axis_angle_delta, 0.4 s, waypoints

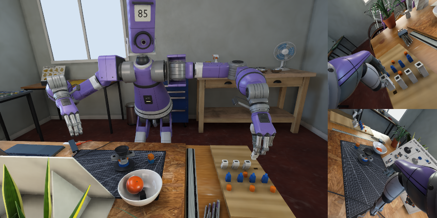R 416 -258 171, 0 -1 -100, 70 71 -1, 96, tips 15 -12 123, 21 106 124, 4 106 125, -13 107 122. L 480 494 116, 0 1 -100, -100 1 0, 14, tips 15 -31 124, 24 -59 125, 6 -60 125, -10 -41 58. Base. Camera 1081 223 479, -94 -11 -32, -11 99 -4

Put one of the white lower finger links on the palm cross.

right position: 0.0 0.0 0.0; rotation: 0.90 -0.44 0.02 0.6; thumb: 0.0 0.0 0.0; index: 0.0 0.0 0.0; middle: 0.0 0.0 0.0; ring: 0.0 0.0 0.0
left position: 0.3 -8.0 3.0; rotation: -0.06 -0.01 -1.00 8.9; gripper: 0.0; thumb: 0.1 -1.1 -0.3; index: -0.1 0.6 -0.2; middle: 0.0 0.5 -0.2; ring: 0.0 -0.1 -0.2
base: 0.0 0.0 0.0
